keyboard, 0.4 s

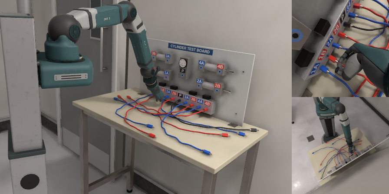R 88 504 1565, -10 57 81, 64 67 -39, 0, tips 18 37 106, 19 51 108, 7 45 62. Base. Camera 1396, 2 31 95, 100 -5 0

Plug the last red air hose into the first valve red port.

> d2 e1 j1
